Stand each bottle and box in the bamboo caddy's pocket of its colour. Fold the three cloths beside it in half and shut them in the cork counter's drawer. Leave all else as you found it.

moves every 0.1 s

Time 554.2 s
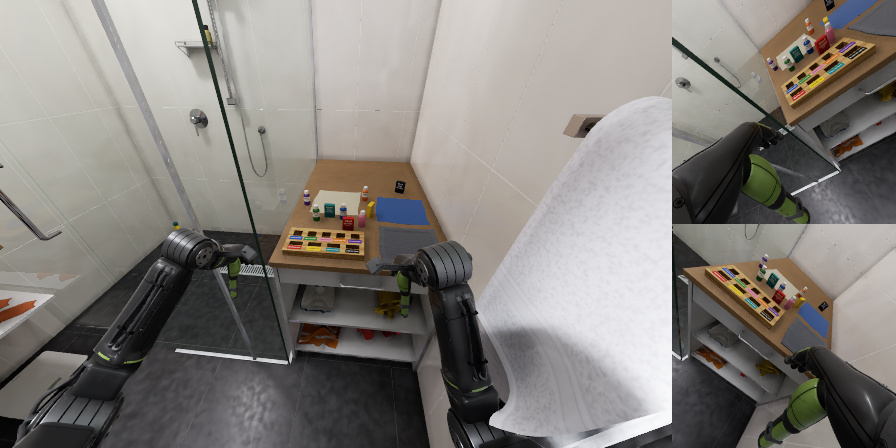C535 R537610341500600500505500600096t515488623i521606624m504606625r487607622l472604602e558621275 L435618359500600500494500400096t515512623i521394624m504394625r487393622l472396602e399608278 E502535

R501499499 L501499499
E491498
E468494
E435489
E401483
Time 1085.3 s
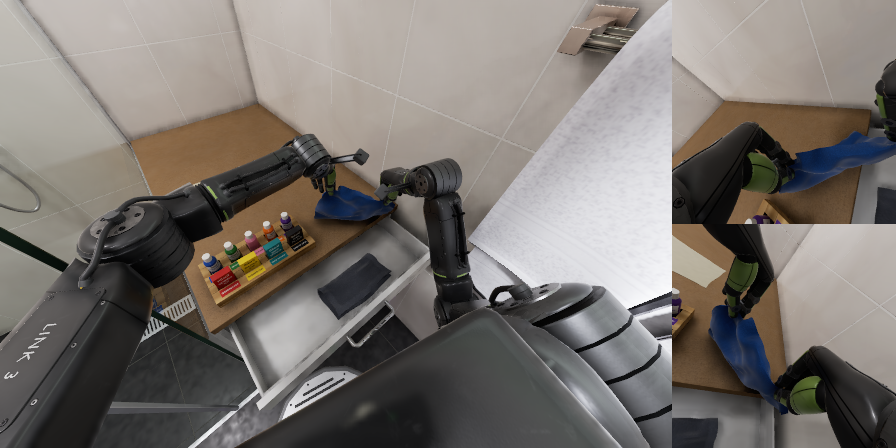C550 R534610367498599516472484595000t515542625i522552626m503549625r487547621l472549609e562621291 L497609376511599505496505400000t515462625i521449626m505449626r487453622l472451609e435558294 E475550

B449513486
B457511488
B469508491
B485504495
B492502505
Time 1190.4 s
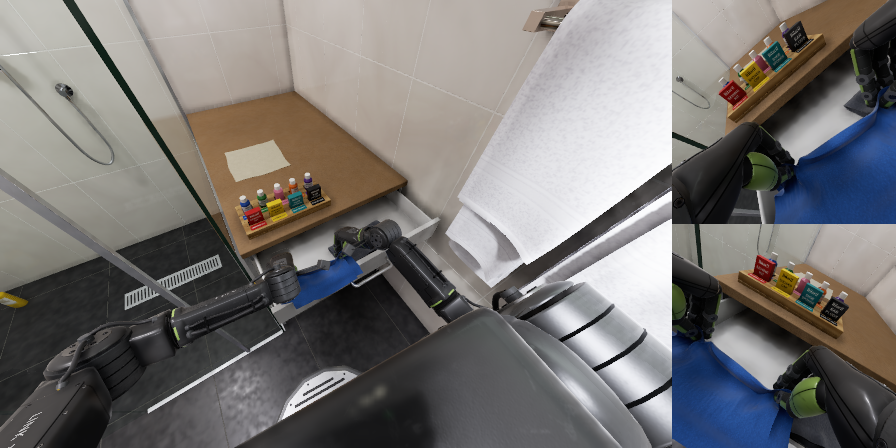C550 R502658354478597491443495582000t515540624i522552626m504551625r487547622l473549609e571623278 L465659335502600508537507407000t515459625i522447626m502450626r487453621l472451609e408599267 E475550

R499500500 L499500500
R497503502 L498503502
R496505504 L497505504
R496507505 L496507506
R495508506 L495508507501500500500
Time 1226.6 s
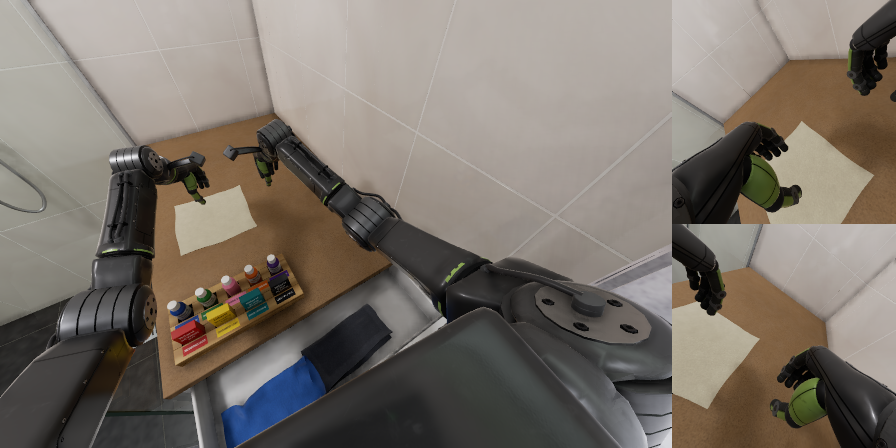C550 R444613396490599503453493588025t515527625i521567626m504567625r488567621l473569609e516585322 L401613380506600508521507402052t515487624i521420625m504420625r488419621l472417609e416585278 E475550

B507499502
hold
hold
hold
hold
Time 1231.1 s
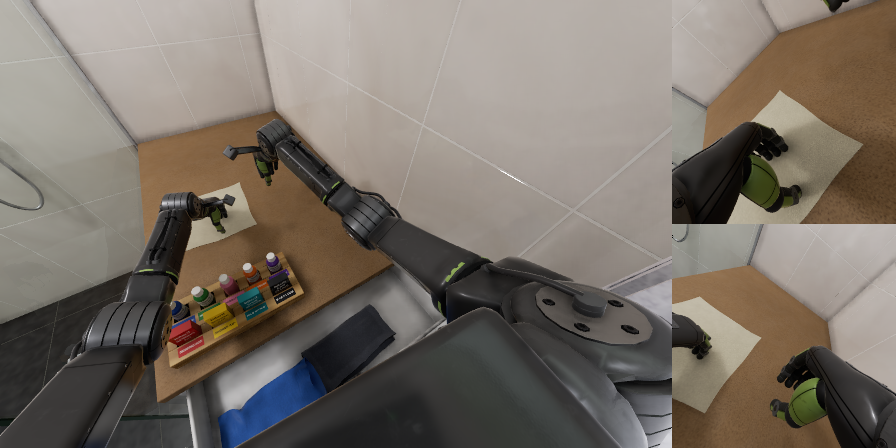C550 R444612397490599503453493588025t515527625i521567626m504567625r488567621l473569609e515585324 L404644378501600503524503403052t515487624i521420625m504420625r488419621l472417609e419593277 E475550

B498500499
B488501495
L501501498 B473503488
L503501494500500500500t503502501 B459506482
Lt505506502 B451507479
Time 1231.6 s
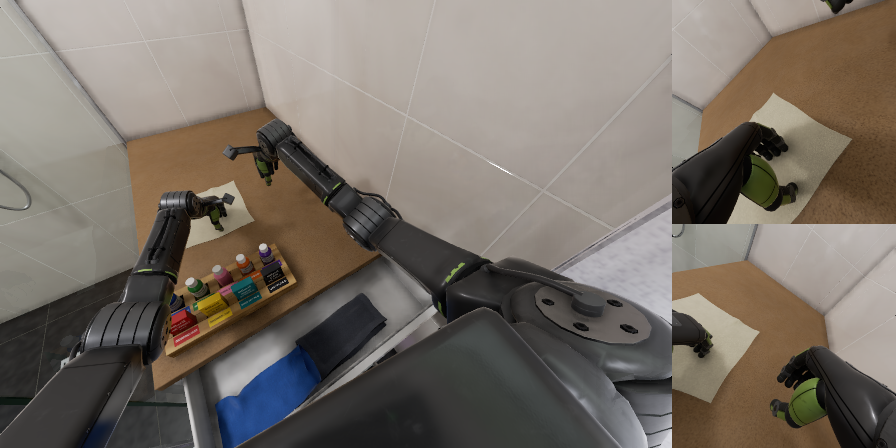C550 R444613396490599503453493588025t515527625i521567626m504567625r488567621l473569609e515585325 L405644377501600503524502403048t512482624i521420625m504419625r488419621l472417609e418593277 E475550

Lt505507502 B451506479
Lt504506501 B459505482
Lt503504500 B473503488
Lt501501499
Lt499499499
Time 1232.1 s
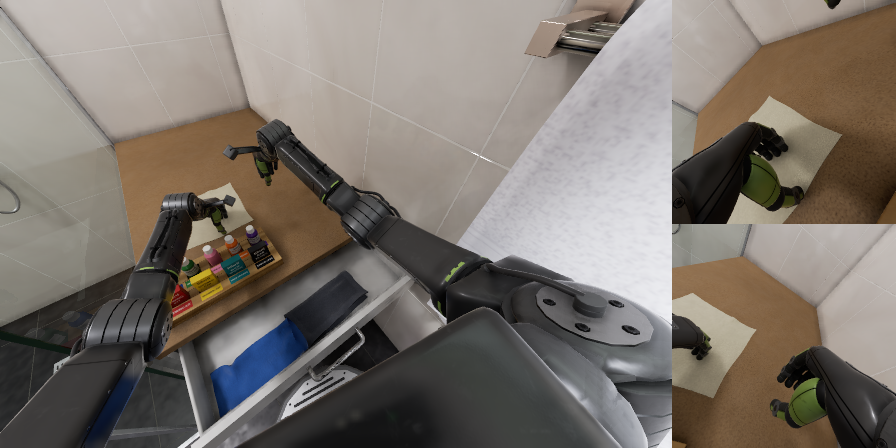C549 R443612398490599503453492588025t515527625i521567626m504567625r488567621l473569609e514584326 L404644379501600503524503403055t517490625i521420625m504419625r488419621l472417609e418592280 E475550

hold
Lt498494500
Lt498491500i500502500m500501500r500505500l500505500
Lt499479499i500508499m500503499r500506500l500506500
Lt500469496i500514498m500507498
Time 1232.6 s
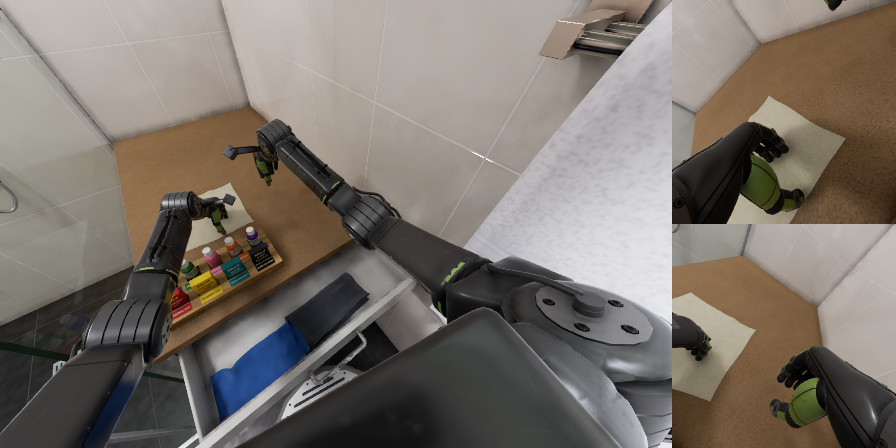C550 R444612397490599503453493588025t515527625i521567626m504567625r488567621l473569609e515585325 L404644378502600502524502403049t516488624i521425625m504423624r488424622l472422609e419592278 E475550

Lt501468495i500514498m500508499r500504500l500504500
Lt499504501i500492501m500496501r500495500l501494500
Lt498519503l501494500
L501498498500500500500i500485502m500491502
Lt499516501i500495500
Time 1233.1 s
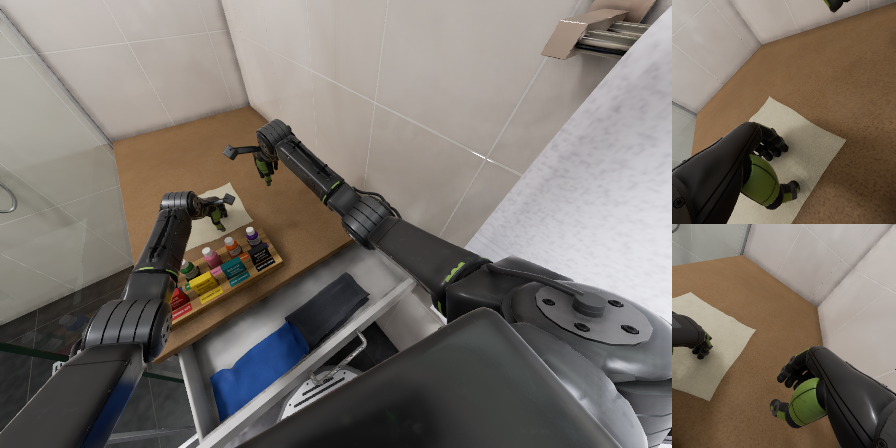C550 R444612397490599503453493588025t515527625i521567626m504567625r488567621l473569609e515585324 L404644378501600503524502403048t515482624i521419626m504420625r488420621l473418609e419592277 E475550

Lt500513500i500499500m500499500l500499500
Lt500511500
hold
Lt501506500
R501495499e498494500 L501497497e501495501
R501488499e498487500 L501490497t501504500e501488501
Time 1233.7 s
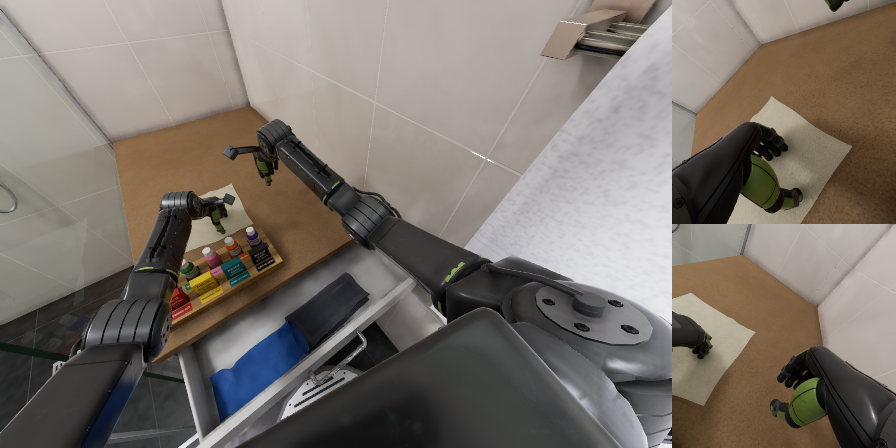C550 R444612397490599503453493588025t515527625i521567626m504567625r488567621l473569609e515585324 L404644378502600502524502403057t515491624i521419625m504419625r488420621l473417609e419592277 E475550

R500483498e498482500 L500484498t501501500e501483501
R500486498e498484500 L500485498t500495500e501484502
R501494499 L501493498t500494500e501491502
Le500496502
hold
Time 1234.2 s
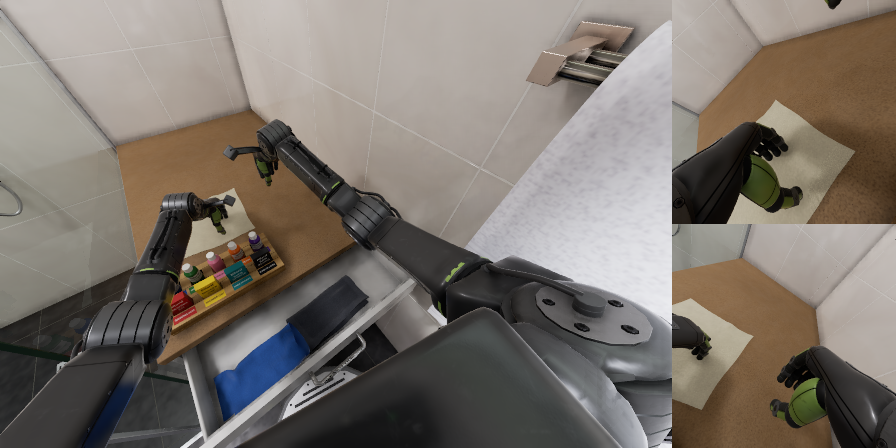C550 R444613397490599503453493588025t515527625i521567626m504567625r488567621l473569609e515585324 L404645377502600502524502403054t515489624i521419625m504419625r488420621l473417609e419592277 E475550

hold
hold
R501498498
B506499504
B517498510
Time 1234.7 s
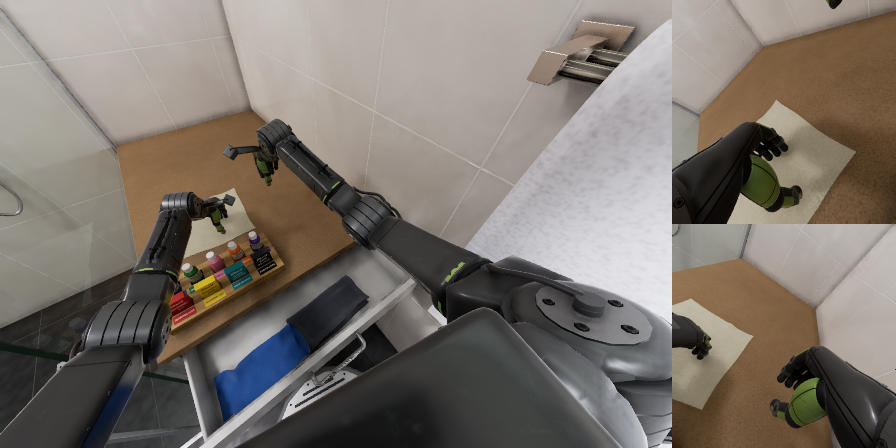C550 R444612397490599503453493588025t515527625i521567626m504567625r488567621l473569609e515585325 L404644378501600503524502403053t515488624i521419625m504419625r488420621l473417609e418592278 E475550

B528496516
B536495520
B541495523
B542495523
B539495522
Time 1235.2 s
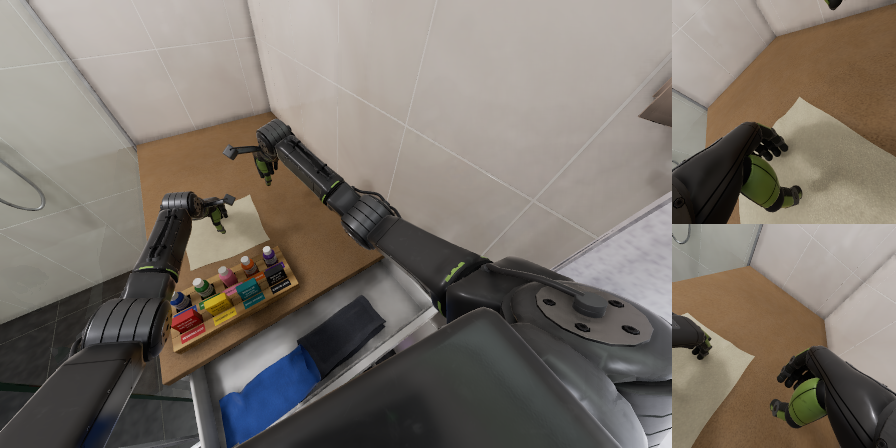C550 R444613397490600502453493588025t515527625i521567626m504567625r488567621l473569609e515584323 L404645378502600502524502403053t515488624i521419625m504419625r488420621l473417609e419592276 E475550

B532495519
B523497513
B511499507
hold
hold
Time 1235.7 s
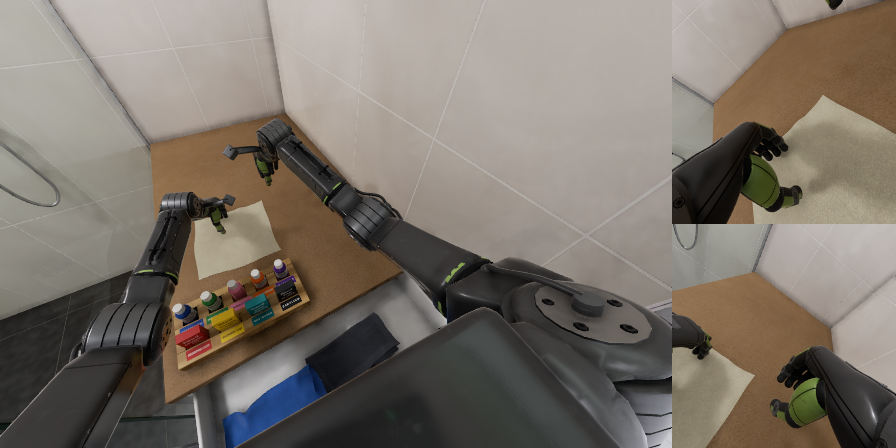C550 R444612396490599503453493588025t515527625i521567626m504567625r488567621l473569609e517586322 L405644377502600502524502403053t515487624i521419625m504419625r488420621l473417609e419593275 E475550

hold
hold
hold
hold
hold
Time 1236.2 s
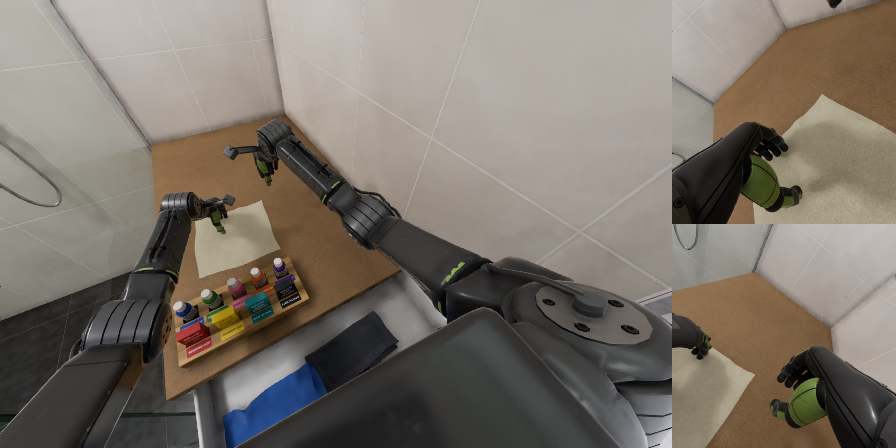C550 R444612397490600503453493588025t515527625i521567626m504567625r488567621l473569609e515585324 L404645377502600502524502403053t515487624i521419625m504419625r488420621l473417609e419592277 E475550

hold
hold
Rt500499500i500501500r500501500l500501500
Rt500487500i500513500m500512500r500511500l500513500
Rm500513500r500512500l500514500
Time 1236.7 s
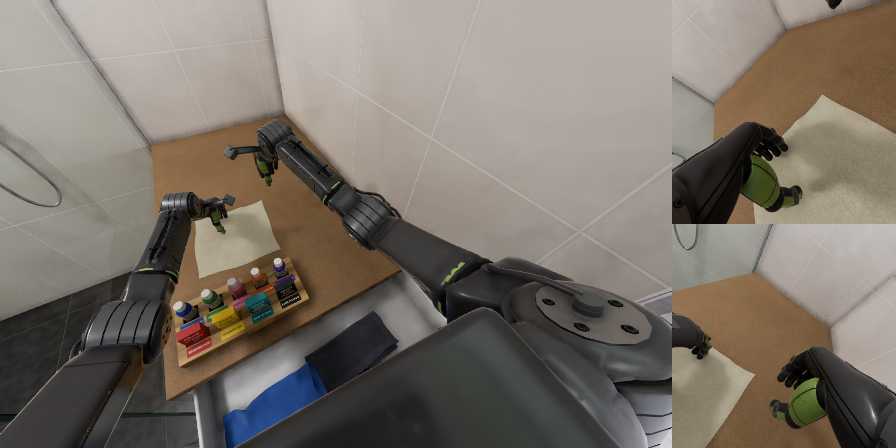C550 R444612397490599503453493588032t515524625i521571626m504570625r488570622l472573610e515585324 L404644377502600502524502403053t515487624i521419625m504419625r488420621l473417609e419592277 E475550

Rr500510500l500510500
hold
Rt500498500r500502500
hold
hold
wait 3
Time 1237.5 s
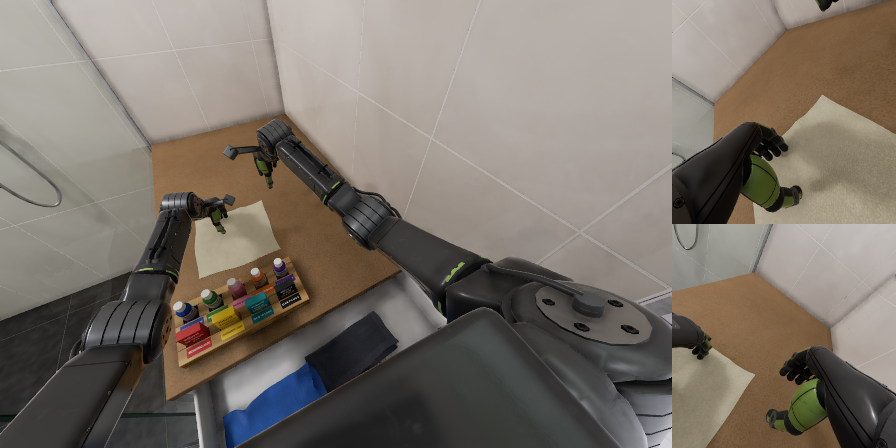C550 R444612397490599503453493588052t515513625i521580626m504580625r488581621l472583610e515585324 L404644377502600503524502403053t515487624i521419625m504419625r488420621l473417609e419592277 E475550

L501498497
L500497493500501498500e502504497
L497496487501502497500e502512492
L491495481501502497500e503517487
L483495475501501498500e502519485
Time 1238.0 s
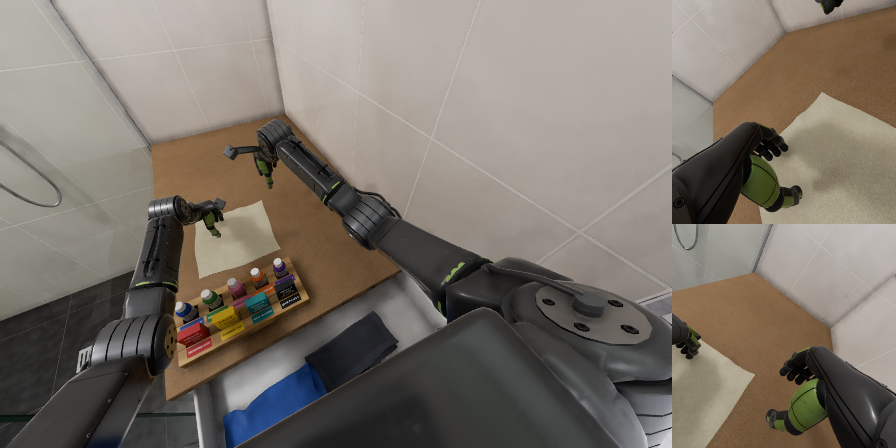C550 R444612397490599503453493588052t515513625i521580626m504580625r488581621l472583610e515585324 L401643372506600504522502403053t515487624i521419625m504419625r488420621l473417609e419598273 E475550

L478496471501500499500e501519484
L477497472500499499500e501515486
L482498479500498500500e501508492
L492498489e500503497
L498498497e499498501
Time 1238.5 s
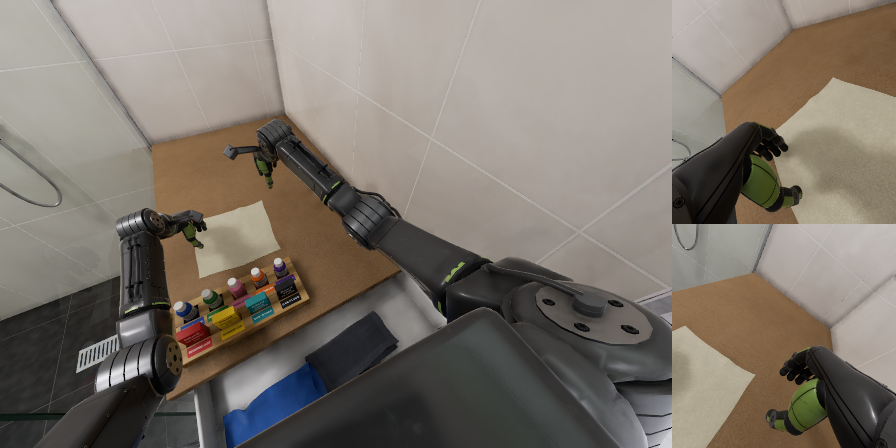C550 R444612397490599503453493588052t515513625i521580626m504580625r488581621l472583610e516585324 L392642362506600505524503403053t515487624i521419625m504419625r488420621l473417609e420606266 E475550

Le499497503
hold
hold
R500501497
R495511493500499500500
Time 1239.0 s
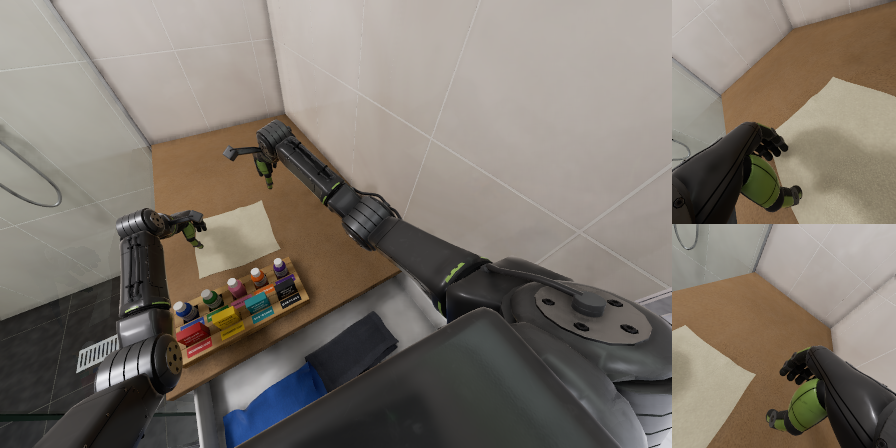C550 R443613397490599503453493588052t515513625i521580626m504580625r488581621l472583610e515585324 L392642362506600504524503403053t515487624i521419625m504419625r488420621l473417609e420606266 E475550

R488527485499498499500e498505496
R483542477499497498500e499507495
R483551473499496499500e499511493
R486551471498496499500e498511492
R491541475498497499500e498508494
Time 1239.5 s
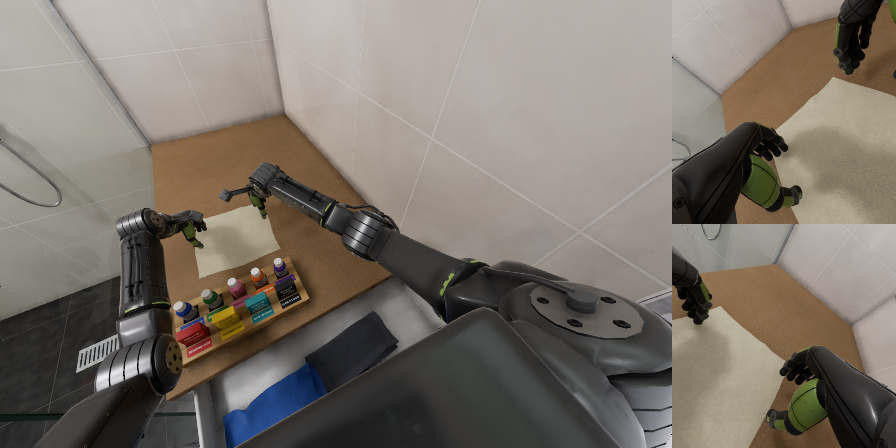C550 R435638384493600499447497585052t515513625i521580626m504580625r488581621l472583610e515591321 L392642362506600504524503403053t515487624i521419625m504419625r488420621l473417609e420606266 E475550

R496524484e498505496
R500508493
hold
R501498499
hold
R501499499 L501499499
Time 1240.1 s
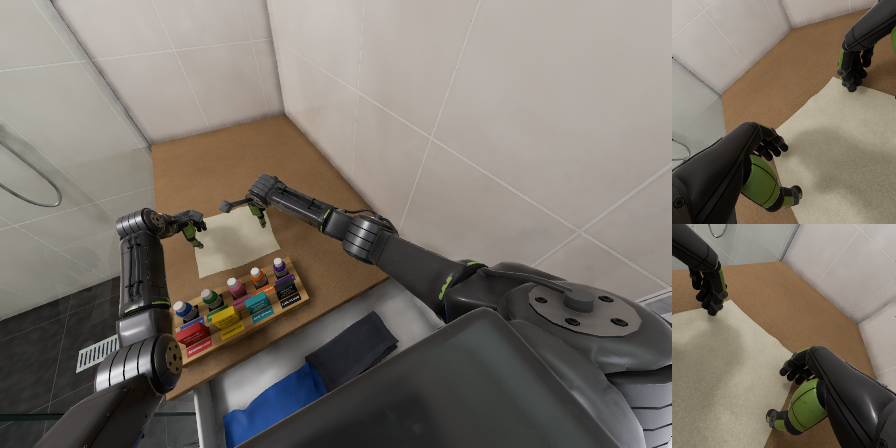C550 R434642382493600499447497585052t515513625i521580626m504580625r488581621l472583610e515592320 L392642362506600504524503403053t515487624i521419625m504419625r488420621l473417609e420606266 E475550

R501503499e498502500 L501503499e499502502
R501510499e498509500 L501510499e499509502
R501513499e498513500 L501514498e499513502
R501510499e498511500 L501510499e500511502
hold
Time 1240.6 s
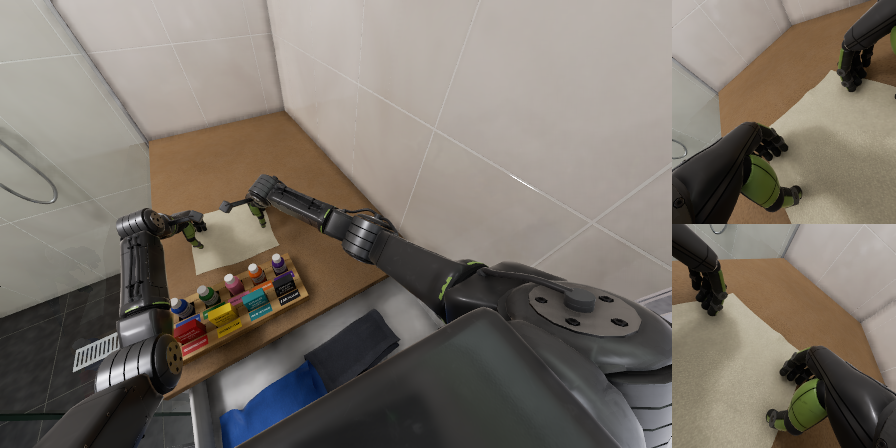C550 R434642382493600499447497585052t515513625i521580626m504580625r488581621l472583610e515592320 L392642362506600504524503403053t515487624i521419625m504419625r488420621l473417609e420606266 E475550

hold
L501498499
hold
hold
R501500498
R501501498 L501501499
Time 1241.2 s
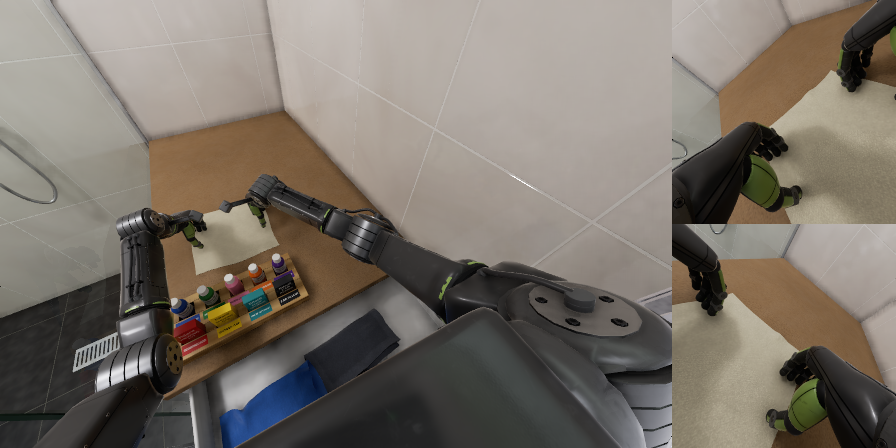C550 R434642382493600499447497585052t515513625i521580626m504580625r488581621l472583610e515592320 L392642362506600504524503403053t515487624i521419625m504419625r488420621l473417609e420606266 E475550

R501502499 L501502499
R501503499 L501503499
R501503499 L501502499
R501503499 L501502499
R501504499 L501502500
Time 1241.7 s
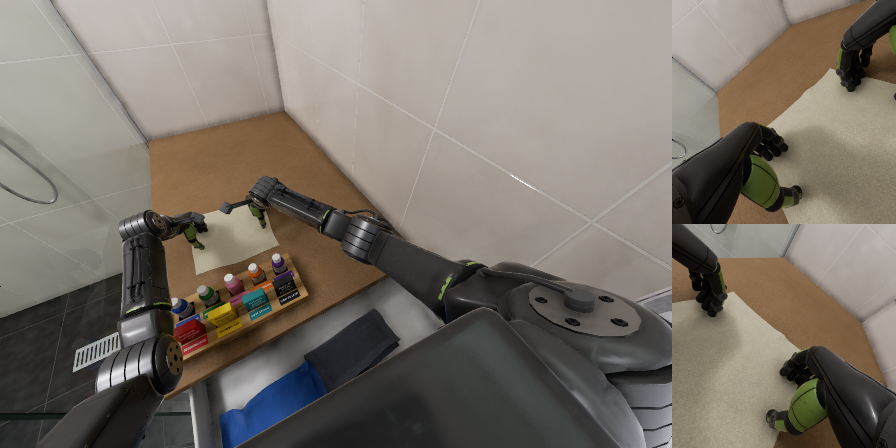C550 R433643382493600499447497585052t515513624i521580626m504580625r488581621l472583610e514592320 L392644362506600505524503403053t515487624i521419625m504419625r488420621l473417609e420606266 E475550

L501504500
Lt500499500
L501504499t500498500
hold
Rt500501500
Lt500497500
L501504499500500500500
hold
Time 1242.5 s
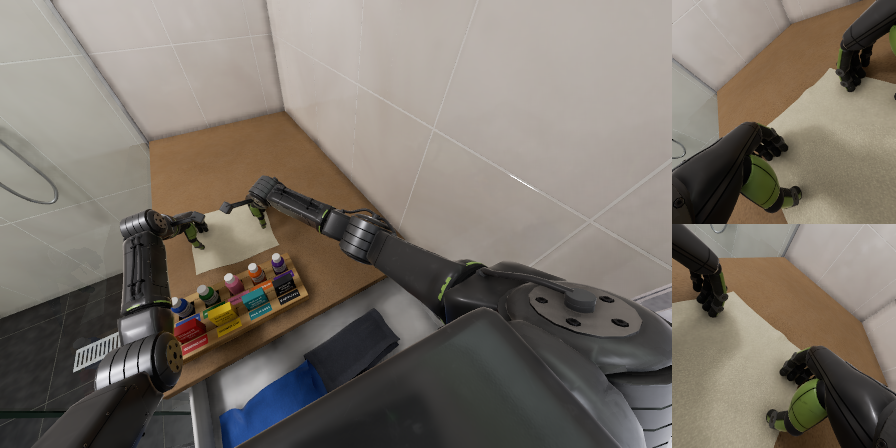C550 R433644382493600499447497585052t515513624i521580626m504580625r488581621l472583610e513592320 L392644363506600504524502403053t515488624i521419625m504419625r488420621l473417609e420605267 E475550

Rm500501500
Rt501501500
Rt500505500i500495500m500495500r500495500l500496500 Lt501494500i500505500m500505500r500505500l500505500
hold
R501504499i500495500r500495500 L500503499i500505500m500505500r500505500l500504500
Ri500494500m500495500r500495500l500497500 Lt500499500i500505500m500505500r500505500l500504500
Rt500505500i500494500m500495500r500495500l500496500 Li500505500m500505500r500505500l500505500
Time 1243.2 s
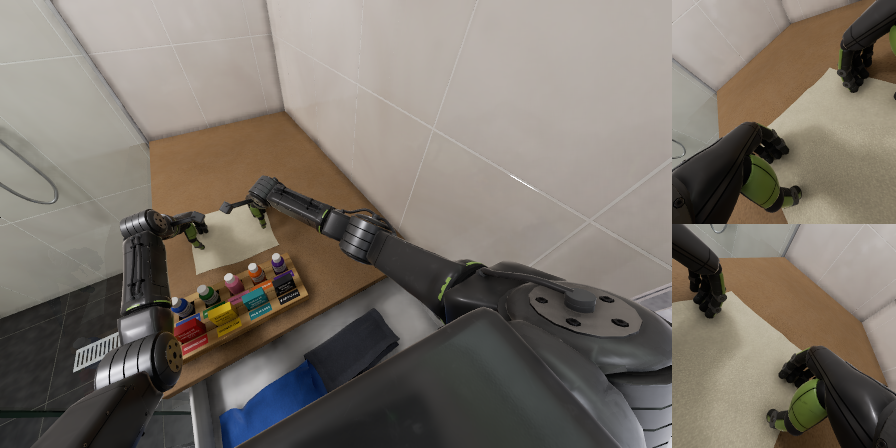C550 R433644382493600499447498585046t514513624i521573626m504575625r488574622l473579610e513592320 L392644363506600504524502403047t515487624i521426625m504425625r488426622l473423609e420605267 E475550

Ri500494500m500495500r500495500 Li500505500m500505500r500505500
R501504499500500500500t501501500i500494500m500495500r500495500l500496500 Li500505500m500505500r500505500l500505500
Ri500494500m500495500r500495500l500496500 Li500505500m500505500r500505500l500505500
Ri500494500m500497500r500495500l500496500 L501504498i500505500m500505500r500505500l500505500
R502504498i500493500m500500499r500495500l500496500 Li500505500m500506500r500505500l500505500
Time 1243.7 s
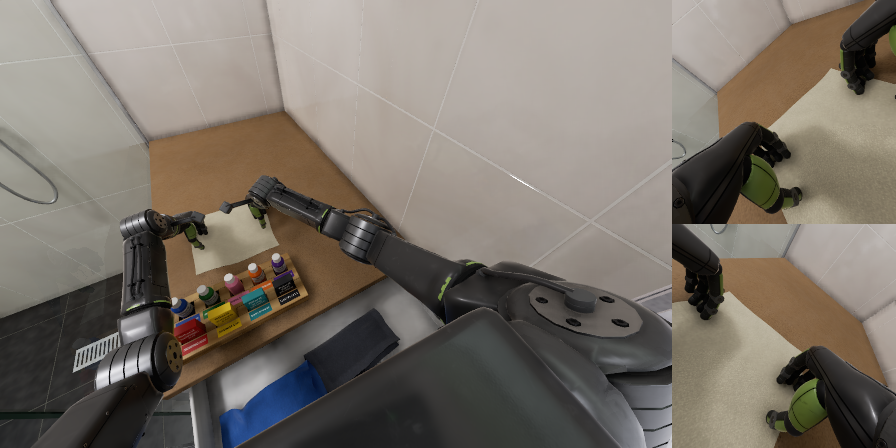C550 R433643382493600499446497584041t515512624i521564626m504572626r488566622l473572610e514592320 L392644363506600504524503403043t515489624i521434626m504429626r488434622l473431609e420605267 E475550

Ri500493500r500495500l500495500 Li500505500m500501499r500505500l500505500
Ri500493500r500495500l500495500 Li500506500m500501499r500505500l500505500
Ri500493499r500495500l500495500 Li500506500r500505500l500505500
Ri500493499m500501500r500495500l500494500 Li500506500r500505500l500505500
Rt500501500i500494499r500495500l500494500 Li500506500r500505500l500505500
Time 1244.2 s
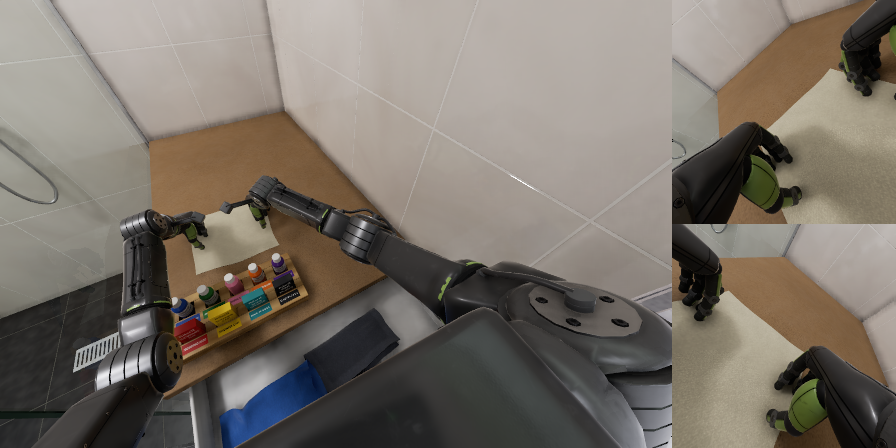C550 R433644382493600498447498584035t515513624i521553625m504573625r488558622l473564610e514592320 L392644363506600504524503403036t514488624i521442626m504430625r488442622l472439609e420605267 E475550

Ri500495500m500501501r500495500l500494500 Li500506499r500505500l500505500
Ri500496499r500495500l500494500 Li500506499r500505500l500505500
R501504499t501513499m500499500r500502500l500499500 L500503498i500505499r500505500l500506500
Rt502526495i499491496m500495499r500503500 Li500504500r500505500l500506500
Rt503538490i498486493m500491498l500501500 Li500503499r500505500l501506500
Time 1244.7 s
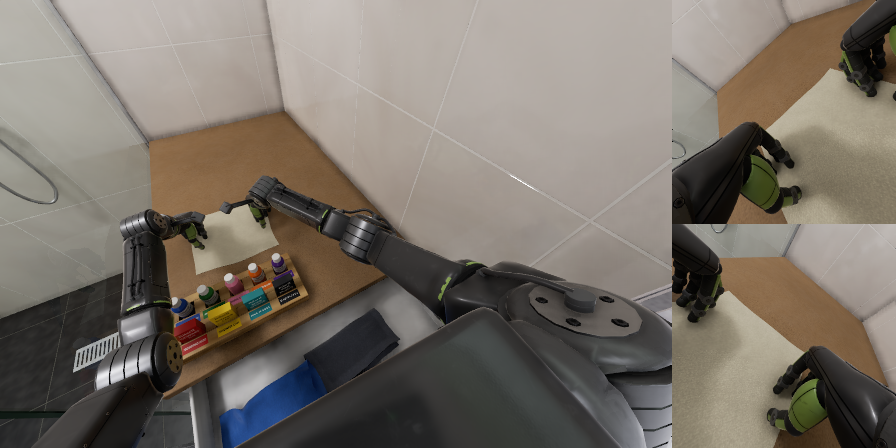C550 R433644382493600498447498584024t515520624i521545624m504572625r488556622l473559610e513592320 L392644363506600504524502403032t514487624i521451625m504430625r488450622l472448609e420605267 E475550

Rt503535489i498486493m500490498r500499500l500498500 Lt501491500i500500499r500495500l500498500
Rt503522492i498488494m500489498r500496500l500496500 L501504498t502477497i499506497m500505499r500494500l500494500
Rt504520492m500491498r500495500l500495500 L501504498t503465492i499511495m500508498
R502503498t504520492i497485492m500492499r500495500l500495500 L501503499t503459488i499515493m501510497r500499500l500498500
R502504499t504522491m500494499r501494498l500494499 L500502500t503471490i498512495m501509498r500503500l500503500
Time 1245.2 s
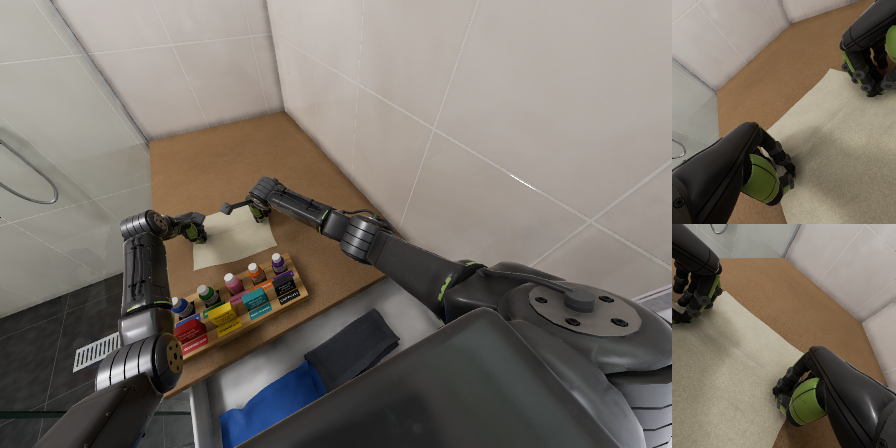C550 R433644382493600499446497584000t514539621i521545624m504559622r487553622l472554610e514592320 L392644362506600504524502403002t515464621i521457622m504436624r488446622l472444610e420606267 E475550

Rm500495500r501494497 Lt503479492i498513494m500508498r500504500l500504500
R503504497t502491504i500502501m500505503r500499500l500498500 L501502498t504480492i498515492m500508498r500504500l501505500
R501498499500500500500t504494505m500501503r500501500l500499500 L501498499t505479491m500508498r500504500l501504500
Lt506478491
Rt504500503m500499502r500501500 Lt506478491m500506499
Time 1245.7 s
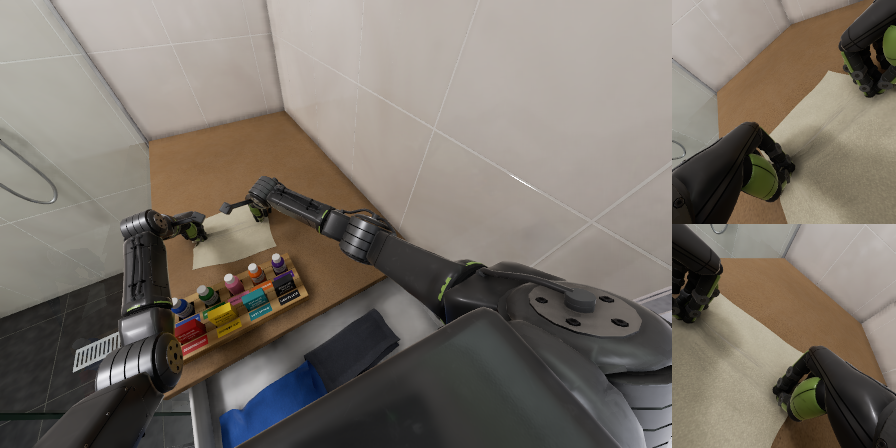C550 R433644382493600500446497584000t511541623i521546624m504557624r488552621l472549609e514592319 L392644363506600504524503403000t513460620i521456624m504445623r488452622l473450610e420606267 E475550

Rt504501502m500497501
Rt504503501m500497501 Lt506478490m500506498
R501500498t504505500m500495500 L500499499
R501495498t503505500m500495500e499494499 L500494499m501506498e500493501
R502489498t503505500m500494499e499487499 L500487498e500486501
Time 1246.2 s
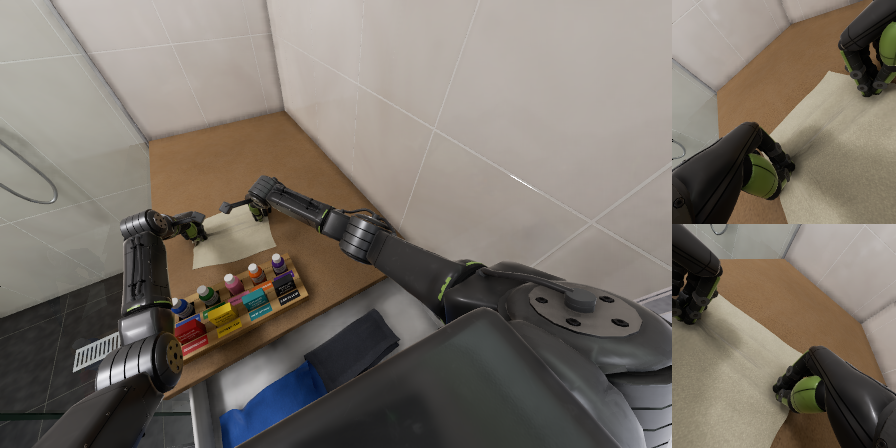C550 R433644382493600499446497584000t512543625i522549625m504553626r488552621l472549609e514592319 L392644362506600504524502403000t513459621i521455624m504446623r488453621l473451610e420606266 E475550

R501484499m500494499e499483500 L501483499e500483501
R501488499t504510496i498493497m500496498e498487500 L502488499e499487501
Rt505525490i498486494m501492496r500498499e498494499 Lt506478489m500506497e499494501
Rt507536483i497481491m501489494r500497499
Rt505506498i502497499m501497498r500501500l500502500
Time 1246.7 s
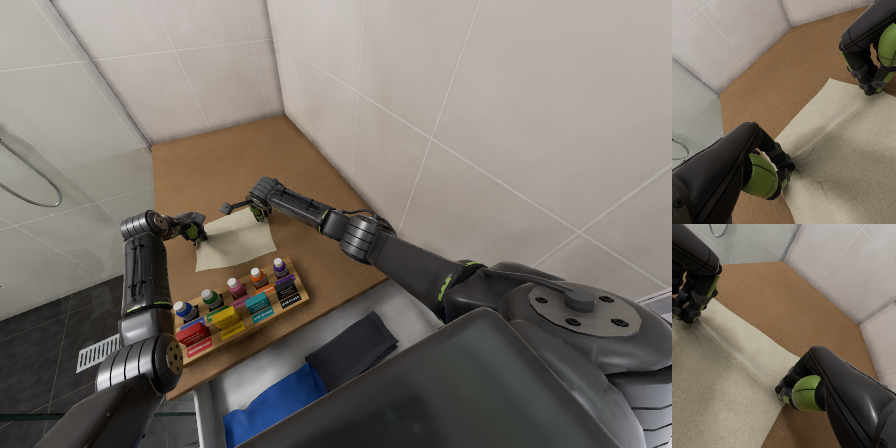C550 R433644382493600499446497584000t509545624i518548625m503552627r488550621l472549609e514592319 L392645362506600504524502403000t513459621i521455624m504446624r488453621l473451610e420606266 E475550

Rt506498500i503502501m501498499r500502501l500504500
hold
Rt504503499i499499499m501497498
Ri500498499
Rt503503499i501500500m500498499
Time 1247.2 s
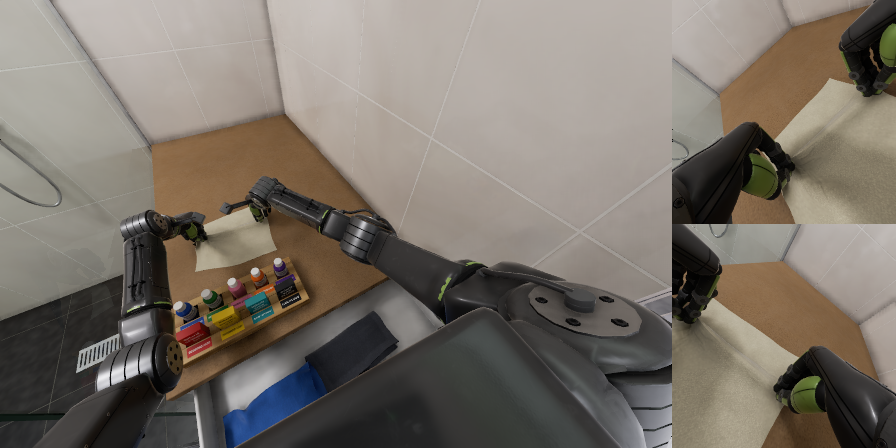C550 R433644382493600499446497584000t512543624i521550625m504552626r488552622l473553609e514592319 L392644362506600504524503403000t513459621i521455624m504446624r488453621l473451610e420606266 E475550

hold
hold
R501498498500499500500t502502499m500498499
R500498496500498500500t502492501i500509502m500508501r499509501l498509502
R499498495500497500500t502476501i502524502m499525502r499522501l498521502
R498498495500497500500t501468500i502530500m501532500r500525500l501527500
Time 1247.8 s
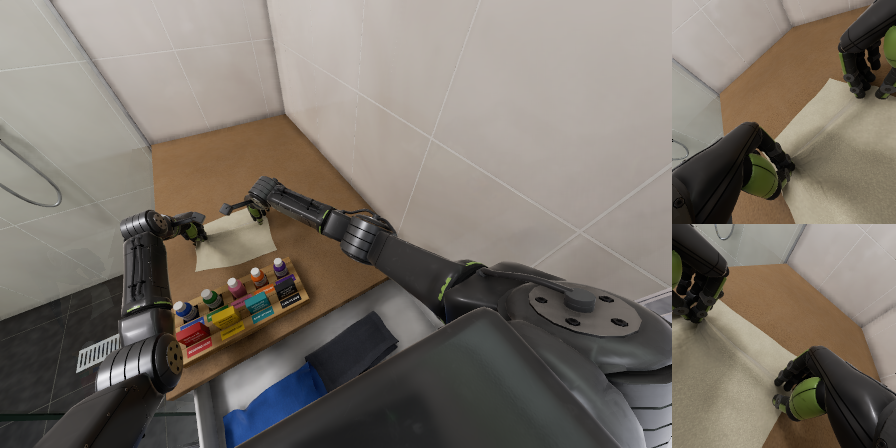C550 R432644381493600499444497582023t514529625i523566628m503568628r487567623l471568611e514592319 L392644362506600504524503403000t513459621i521455624m504446624r488453621l473451610e420606266 E475550

R497498495500497500500t500474499i499524498m501522498r501523499l502521499
R497497494500496500500t501486499m501510498l502513498
R498497494500496500500t501495500i498505499m500503499l500507499
R498498495500497500500
R498499496500498500500
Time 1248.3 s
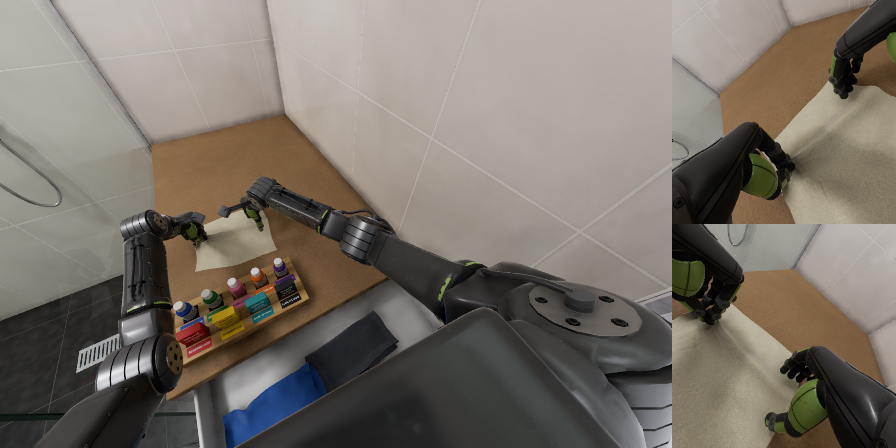C550 R430643379493600498439497579060t515509624i521584625m504584625r488585622l472587609e514592319 L392644362506600504524503403000t513459621i521455624m504446624r488453621l473451610e420606266 E475550

R499498496500498500500
hold
hold
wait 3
R501501499
R501504499
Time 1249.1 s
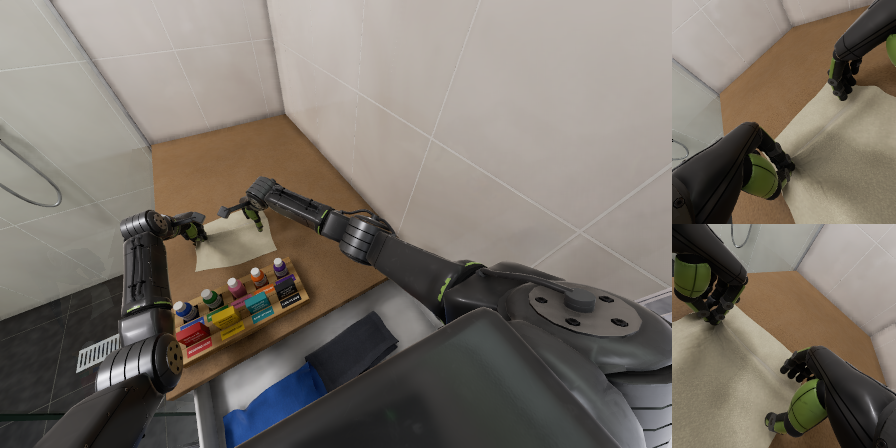C550 R430644378494600498437497578060t515509624i521584625m504584625r488585622l472587609e514592319 L392644362506600504524503403000t513459621i521455624m504446624r488453621l473451610e420606266 E475550

R501507499
R501508499
R501506499
R501504499
Re497495501
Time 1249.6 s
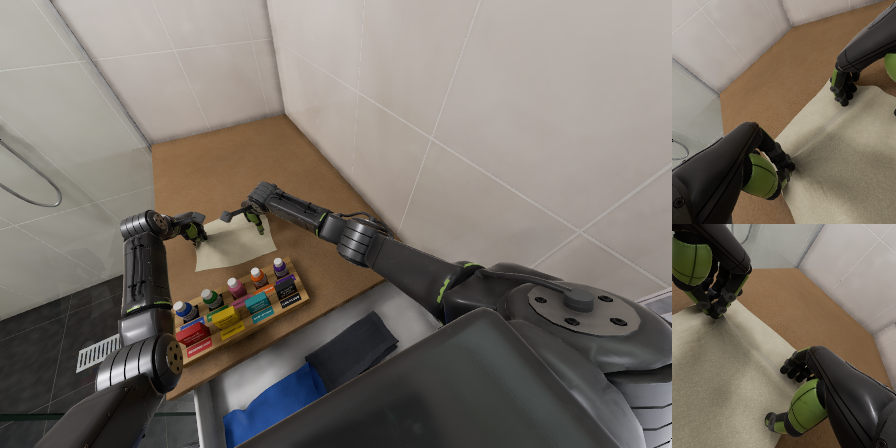C550 R430648378494600498437497578060t515509624i521584625m504584625r488585622l472587609e512593318 L392644362506600504524503403000t513459621i521455624m504446624r488453621l473451610e420606266 E475550

R501499499
hold
hold
hold
R501500499
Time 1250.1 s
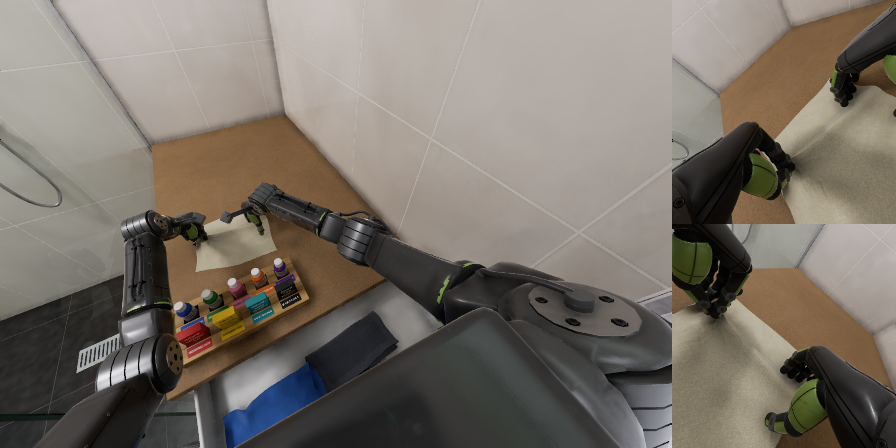C550 R430648378494600498437497578060t515509624i521584625m504584625r488585622l472587609e513592318 L392645362506600504524503403000t513459621i521455624m504446624r488453621l473451610e420606266 E475550

R501502499
R501502498
R501502498
R501503498
R501504498
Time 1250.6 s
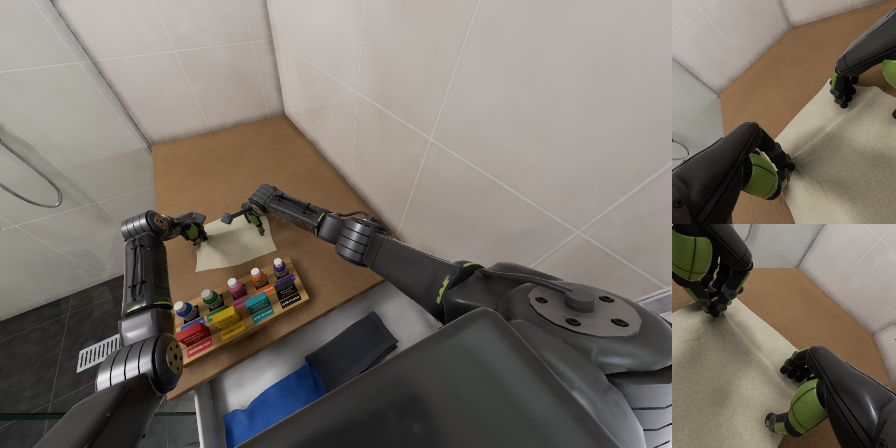C550 R429649379493600498437497578061t514509624i521584625m504584625r488585622l472587609e512592318 L392645362506600504524503403000t513459621i521455624m504446624r488453621l473451610e420606266 E475550

hold
hold
hold
Rt502501500
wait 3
Rt501506500i500495500m500495500r500495500l500495500
hold
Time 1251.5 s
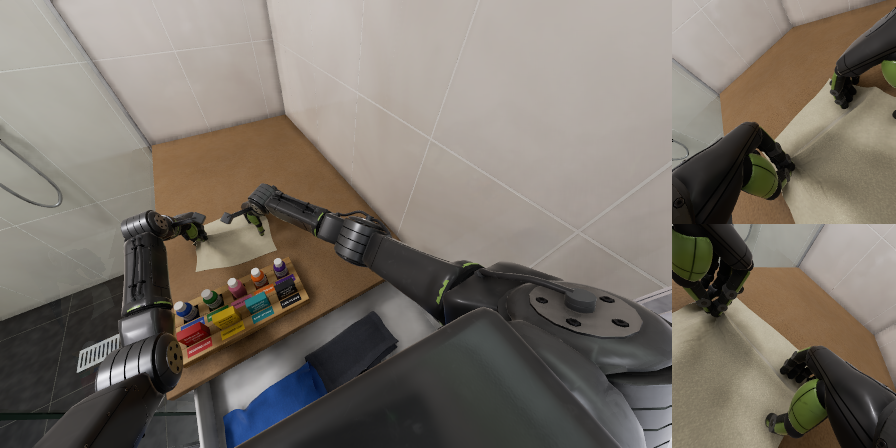C550 R429649379494600498437498578059t514509624i521581625m504583625r488582622l473584609e511592318 L392645362506600504524503403000t513459621i521455624m504446624r488453621l473451610e420606266 E475550

Ri500495500m500495500r500495500l500496500
Ri500495500m500495500r500495500l500496500
Ri500495500m500495500r500495500l500496500
Rt501501500i500495500m500495500r500495500l500496500
Ri500495500m500495500r500495500l500496500
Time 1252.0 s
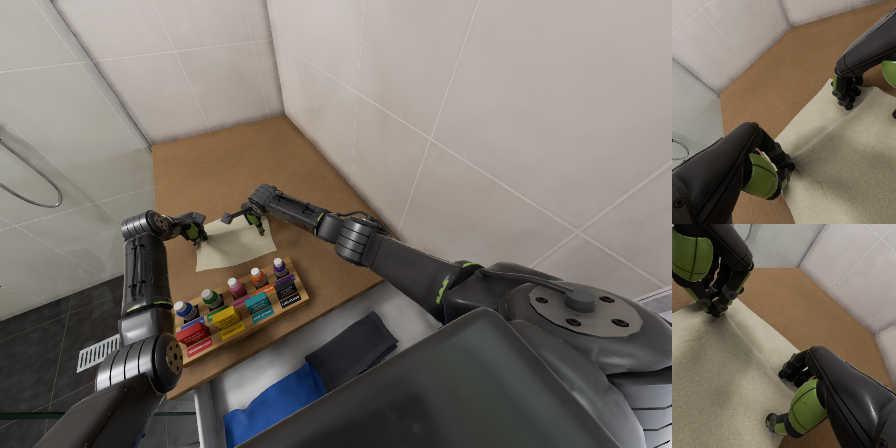C550 R429649379494600498437497578053t514509624i521575625m504579625r488575622l473578609e511592318 L392645362506600504524503403000t513459621i521455624m504446624r488453621l473451610e420606266 E475550

Ri500495500m500495500r500495500l500496500
Ri500495500m500495500r500495500l500496500
Ri500494500m500494500r500495500l500496500
Ri500494500r500495500l500496500
Ri500494500m500494500r500495500l500495500
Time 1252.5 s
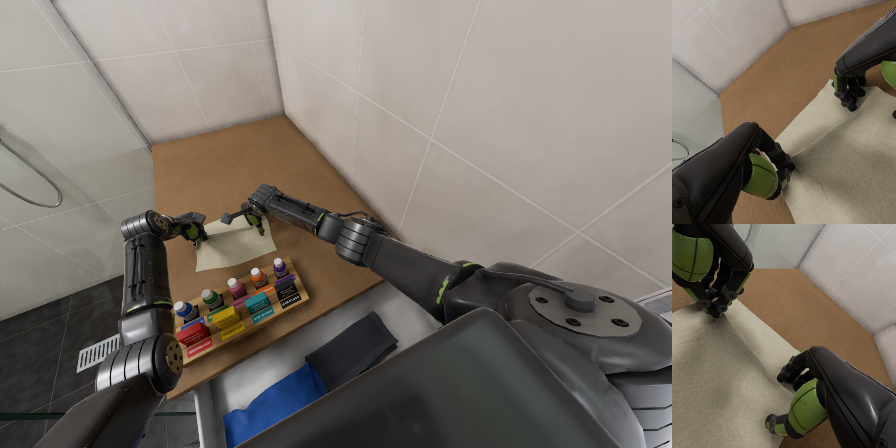C550 R429649379493600499437497578048t514507624i521566626m504575626r488567622l473571609e511592318 L392645362506600504524503403000t513459621i521455624m504446624r488453621l473451610e420606266 E475550

Ri500493500m500494500r500495500l500495500
Ri500493499m500494499r500495500l500495500
R503505498i500493499m500493499r500495500l500495500
Ri500493500m500494500r500495500l500494500
Rm500495500r500495500l500495500
